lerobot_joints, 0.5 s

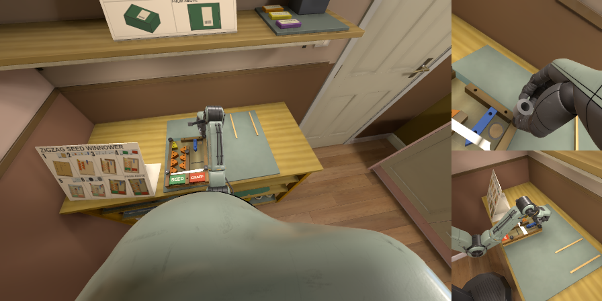R joints 16 23 103 14 -90 -4, 683 -94 120, 3 16 -99, 100 -9 1, 24, tips 20 34 148, 31 77 150, 8 76 149, -14 51 67. Torso joints 654. Base. Head -20 57. Camera 96 -24 781, 52 -19 -84, -34 -94 0
{"j1.pos": 16.4, "j2.pos": 23.1, "j3.pos": 103.2, "j4.pos": 14.3, "j5.pos": -90.0, "j6.pos": -3.6, "grip.pos": 21, "thumb_x.pos": 19.6, "thumb_y.pos": 33.8, "thumb_z.pos": 148.5, "index_x.pos": 31.1, "index_y.pos": 77.3, "index_z.pos": 149.9, "middle_x.pos": 8.1, "middle_y.pos": 76.0, "middle_z.pos": 149.5, "ring_x.pos": -14.2, "ring_y.pos": 51.5, "ring_z.pos": 67.2, "t1.pos": 654.0, "forward.pos": 0.0, "left.pos": 0.0, "turn_left.pos": 0.0, "pan.pos": -20.1, "tilt.pos": 56.7}

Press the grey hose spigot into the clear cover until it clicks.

{"j1.pos": 16.5, "j2.pos": 19.1, "j3.pos": 106.2, "j4.pos": 20.5, "j5.pos": -91.9, "j6.pos": -11.2, "grip.pos": 8, "thumb_x.pos": 21.1, "thumb_y.pos": 43.3, "thumb_z.pos": 146.0, "index_x.pos": 30.1, "index_y.pos": 71.4, "index_z.pos": 148.6, "middle_x.pos": 7.9, "middle_y.pos": 71.9, "middle_z.pos": 147.9, "ring_x.pos": -13.7, "ring_y.pos": 51.1, "ring_z.pos": 67.4, "t1.pos": 654.0, "forward.pos": 0.0, "left.pos": 0.0, "turn_left.pos": 0.0, "pan.pos": -20.0, "tilt.pos": 56.7}
